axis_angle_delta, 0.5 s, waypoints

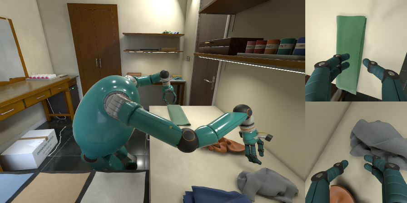R 719 -370 880, 40 -25 -88, -82 -52 -23, 37, tips 0 -28 145, 12 27 147, -12 27 147. L 416 203 938, 25 -8 -96, -97 0 -25, 31, tips 0 25 145, 12 -23 146, -12 -23 146. Base. Camera 176 -839 1347, 8 93 -36, 100 -8 1

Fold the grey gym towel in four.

right position: -0.8 0.8 0.9; rotation: -0.45 0.23 0.86 32.8; gripper: 3.6; thumb: 0.0 0.1 0.0; index: 0.0 -0.1 0.0; middle: 0.0 -0.1 0.0
left position: 0.0 0.0 0.0; gripper: 3.1; thumb: 0.0 0.0 0.0; index: 0.0 0.0 0.0; middle: 0.0 0.0 0.0
base: 0.0 0.0 0.0
